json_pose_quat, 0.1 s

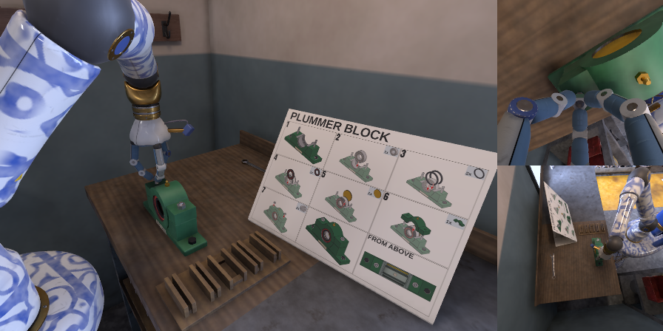R 444 67 963, 0 0 -100, -98 -19 0, 13, tips 0 -14 146, 12 7 146, -13 7 146. Base. Camera 51 -475 1292, 75 50 -43, 56 -83 1
{"arm": {"position": [0.444, 0.067, 0.963], "rotation": [0.000, 0.772, -0.636, -0.003], "gripper": 0.013, "thumb": [0.000, -0.014, 0.146], "index": [0.012, 0.007, 0.146], "middle": [-0.013, 0.007, 0.146]}, "base": [0.000, 0.000, 0.000]}

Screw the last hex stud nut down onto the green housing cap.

{"arm": {"position": [0.444, 0.067, 0.959], "rotation": [0.000, 0.772, -0.636, -0.002], "gripper": 0.000, "thumb": [0.000, -0.010, 0.144], "index": [0.006, 0.003, 0.143], "middle": [-0.007, 0.004, 0.143]}}
